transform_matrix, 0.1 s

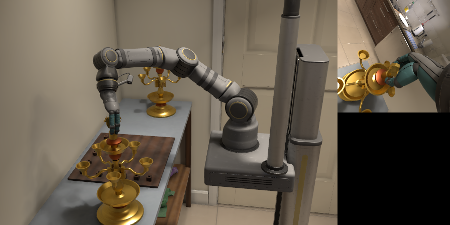R 446 307 324, 7 3 -100, -40 92 0, 24, tips 12 21 104, 20 56 105, 5 58 105. Base. Camera 77 1316 857, 17 -89 -42, -98 -18 -2
matrix: -0.914 -0.399 0.073 0.446 -0.398 0.917 0.026 0.307 -0.077 -0.005 -0.997 0.324; gripper: 0.024; thumb: 0.012 0.021 0.104; index: 0.020 0.056 0.105; middle: 0.005 0.058 0.105
base: 0.000 0.000 0.000

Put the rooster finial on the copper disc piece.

matrix: -0.919 -0.395 0.008 0.442 -0.395 0.919 0.002 0.311 -0.008 -0.002 -1.000 0.343; gripper: 0.048; thumb: 0.012 0.007 0.104; index: 0.020 0.071 0.105; middle: 0.005 0.071 0.105
